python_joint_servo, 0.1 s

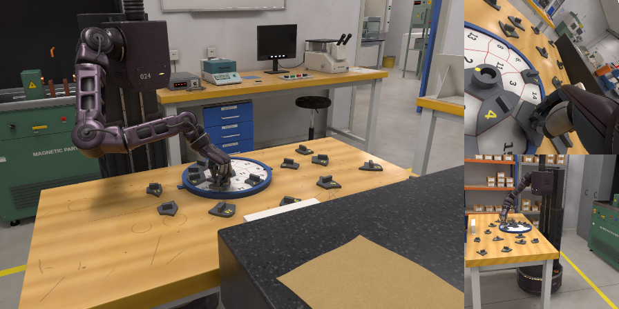R joints 34 28 -61 109 22 -70 28, 451 -6 46, 4 -8 -100, 81 59 -1, 5, tips 13 29 104, 20 46 106, 5 47 105, -8 34 52, -17 32 47. Torso joints 701. Base. Camera 1172 -615 497, -69 63 -36, 68 73 -3
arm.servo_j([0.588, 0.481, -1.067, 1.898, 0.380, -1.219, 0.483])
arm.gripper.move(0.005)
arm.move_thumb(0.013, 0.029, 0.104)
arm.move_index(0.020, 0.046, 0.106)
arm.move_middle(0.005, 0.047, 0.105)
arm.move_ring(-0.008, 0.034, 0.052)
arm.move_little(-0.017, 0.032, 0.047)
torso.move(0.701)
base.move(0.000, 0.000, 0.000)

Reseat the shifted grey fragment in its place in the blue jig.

arm.servo_j([0.696, 0.456, -1.094, 1.889, 0.506, -1.317, 0.474])
arm.gripper.move(0.000)
arm.move_thumb(0.014, 0.041, 0.100)
arm.move_index(0.019, 0.039, 0.103)
arm.move_middle(0.005, 0.041, 0.103)
arm.move_ring(-0.009, 0.034, 0.052)
arm.move_little(-0.017, 0.032, 0.046)
torso.move(0.700)
